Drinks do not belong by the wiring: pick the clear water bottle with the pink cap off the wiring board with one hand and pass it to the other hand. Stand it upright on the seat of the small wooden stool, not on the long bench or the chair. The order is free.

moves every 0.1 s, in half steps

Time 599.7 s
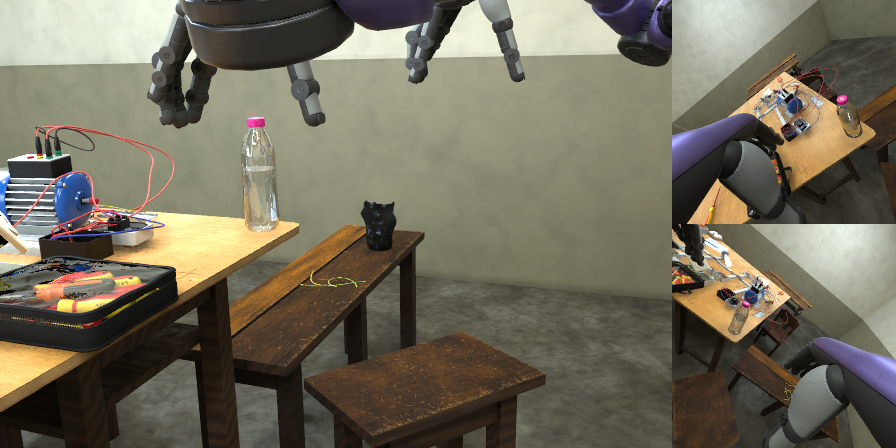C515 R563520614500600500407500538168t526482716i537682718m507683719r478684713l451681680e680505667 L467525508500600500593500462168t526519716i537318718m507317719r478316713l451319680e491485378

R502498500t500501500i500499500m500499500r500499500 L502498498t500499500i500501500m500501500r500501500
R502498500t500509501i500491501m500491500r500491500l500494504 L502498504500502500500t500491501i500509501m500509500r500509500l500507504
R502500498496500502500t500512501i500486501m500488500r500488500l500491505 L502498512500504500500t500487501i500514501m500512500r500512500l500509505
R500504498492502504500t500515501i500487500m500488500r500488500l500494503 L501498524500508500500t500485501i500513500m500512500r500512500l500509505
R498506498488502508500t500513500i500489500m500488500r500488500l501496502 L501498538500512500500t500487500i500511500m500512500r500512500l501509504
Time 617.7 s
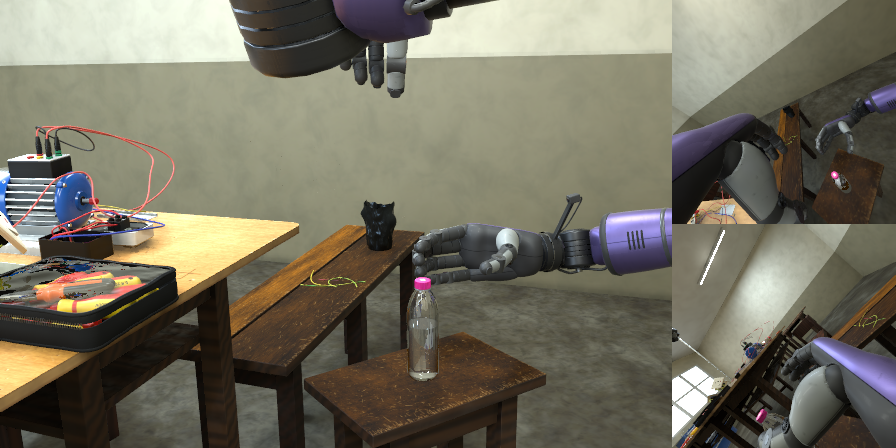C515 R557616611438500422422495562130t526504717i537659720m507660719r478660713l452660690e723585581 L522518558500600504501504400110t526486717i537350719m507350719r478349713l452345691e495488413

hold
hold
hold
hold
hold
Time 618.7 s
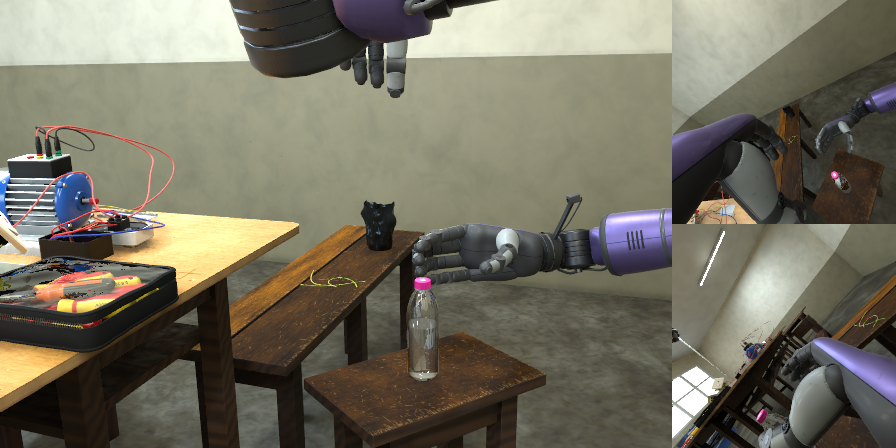C515 R558616611438500421422495562130t526504717i537659720m507660719r478660713l452660690e723585581 L522518558500600504501504400110t526486717i537350719m507350719r478349713l452345691e495488413

hold
hold
hold
hold
hold
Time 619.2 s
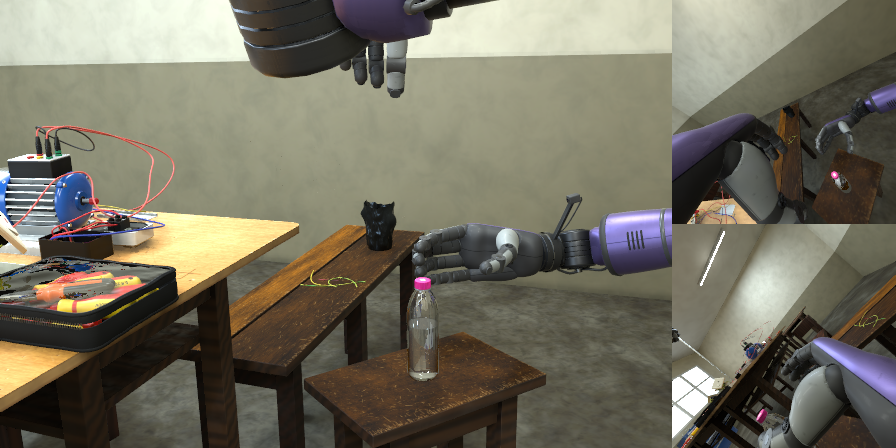C515 R558616611438500421422495562130t526504717i537659720m507660719r478660713l452660690e723585581 L522518558500600504501504400110t526486717i537350719m507350719r478349713l452345691e495488413

done
